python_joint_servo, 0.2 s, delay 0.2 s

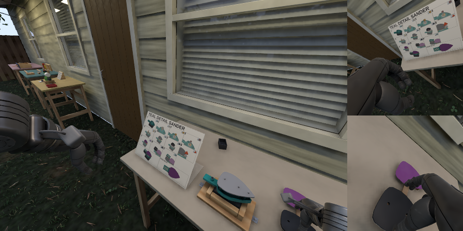R joints 79 92 -105 127 31 -65 95, 350 -457 55, 2 -1 -100, 77 -64 2, 96, tips 15 -11 123, 24 105 124, 6 106 126, -10 41 66, -21 39 59. L joints 107 67 -73 133 84 -88 56, 370 221 324, 0 0 -100, -98 18 0, 19, tips 15 -30 124, 24 -63 125, 7 -64 125, -10 -41 66, -21 -39 60. Torso joints 296. Base. Camera 102 -1 616, 89 -1 -46, -1 -100 0
right.servo_j([1.386, 1.614, -1.836, 2.208, 0.542, -1.131, 1.655])
right.gripper.move(0.096)
right.move_thumb(0.015, -0.011, 0.123)
right.move_index(0.024, 0.105, 0.124)
right.move_middle(0.006, 0.106, 0.126)
right.move_ring(-0.010, 0.041, 0.066)
right.move_little(-0.021, 0.039, 0.059)
left.servo_j([1.871, 1.174, -1.277, 2.321, 1.471, -1.532, 0.978])
left.gripper.move(0.019)
left.move_thumb(0.015, -0.030, 0.124)
left.move_index(0.024, -0.063, 0.125)
left.move_middle(0.007, -0.064, 0.125)
left.move_ring(-0.010, -0.041, 0.066)
left.move_little(-0.021, -0.039, 0.060)
torso.move(0.296)
base.move(0.000, 0.000, 0.000)

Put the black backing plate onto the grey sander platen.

right.servo_j([1.364, 1.597, -1.851, 2.189, 0.511, -1.112, 1.685])
right.move_index(0.023, 0.106, 0.125)
right.move_middle(0.006, 0.105, 0.126)
left.move_thumb(0.015, -0.029, 0.124)
left.move_index(0.024, -0.064, 0.126)
left.move_little(-0.021, -0.039, 0.059)
